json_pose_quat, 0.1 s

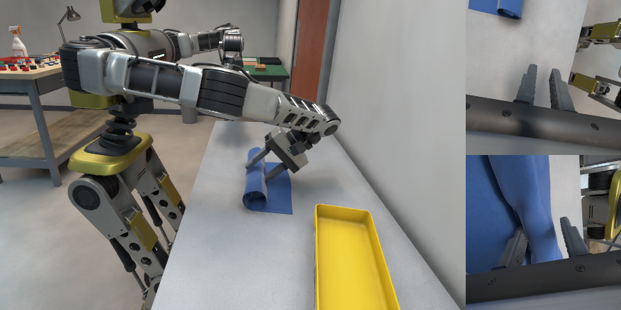R 402 -112 884, -72 -7 -70, -69 -7 72, 47. L 296 101 981, 4 -37 -93, -100 -10 -1, 20. Base. Camera 440 -784 1241, -14 90 -42, 99 16 2
{"right": {"position": [0.402, -0.112, 0.884], "rotation": [0.288, 0.682, -0.619, -0.264], "gripper": 0.047}, "left": {"position": [0.296, 0.101, 0.981], "rotation": [0.127, 0.727, -0.659, 0.143], "gripper": 0.020}, "base": [0.000, 0.000, 0.000]}

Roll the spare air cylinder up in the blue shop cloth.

{"right": {"position": [0.401, -0.114, 0.879], "rotation": [0.293, 0.680, -0.618, -0.266], "gripper": 0.049}, "left": {"position": [0.296, 0.101, 0.980]}}
